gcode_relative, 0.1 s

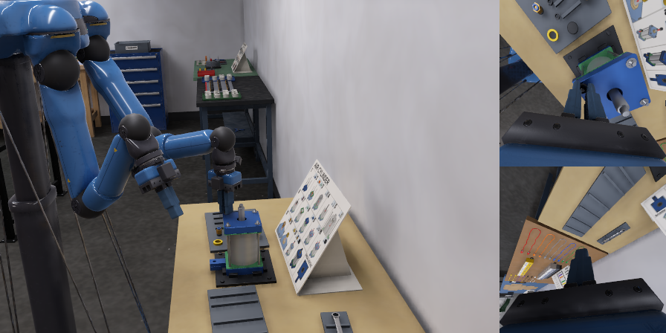R 383 -469 332, 40 -33 -86, 64 77 0, 0. L 504 -128 189, 0 0 -100, 77 -64 0, 12. Base. Camera 504 -1656 843, 5 95 -32, 100 -6 -3

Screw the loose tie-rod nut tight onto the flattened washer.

T1 G91 G1 X0.0 Y0.0 Z0.0 A0.0 B0.0 C0.0 S0.2
T2 G91 G1 X0.0 Y0.0 Z0.0 A0.0 B0.0 C-11.6 S8.1
